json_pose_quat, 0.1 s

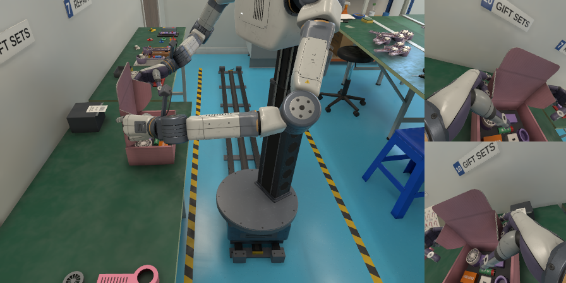R 499 -140 174, 53 71 -47, 82 -56 8, 72, tips 15 -12 123, 15 106 123, 6 43 74, -10 40 66, -21 39 59. L 588 32 173, -26 -84 -47, -94 34 -8, 73, tips 15 13 123, 15 -107 123, 7 -43 74, -10 -40 66, -22 -39 59. Camera 780 825 671, -41 -69 -60, -86 51 0
{"right": {"position": [0.499, -0.140, 0.174], "rotation": [0.209, -0.749, -0.419, -0.469], "gripper": 0.072, "thumb": [0.015, -0.012, 0.123], "index": [0.015, 0.106, 0.123], "middle": [0.006, 0.043, 0.074], "ring": [-0.010, 0.040, 0.066], "little": [-0.021, 0.039, 0.059]}, "left": {"position": [0.588, 0.032, 0.173], "rotation": [0.400, 0.477, -0.712, 0.324], "gripper": 0.073, "thumb": [0.015, 0.013, 0.123], "index": [0.015, -0.107, 0.123], "middle": [0.007, -0.043, 0.074], "ring": [-0.010, -0.040, 0.066], "little": [-0.022, -0.039, 0.059]}}

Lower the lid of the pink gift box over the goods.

{"right": {"position": [0.497, -0.128, 0.170], "rotation": [0.191, -0.739, -0.419, -0.492], "gripper": 0.073, "thumb": [0.016, -0.012, 0.123], "index": [0.015, 0.105, 0.124], "middle": [0.006, 0.044, 0.075], "little": [-0.021, 0.039, 0.060]}, "left": {"position": [0.575, 0.026, 0.170], "rotation": [0.392, 0.466, -0.713, 0.348], "gripper": 0.072, "index": [0.015, -0.106, 0.124], "middle": [0.007, -0.043, 0.075], "little": [-0.021, -0.039, 0.059]}}
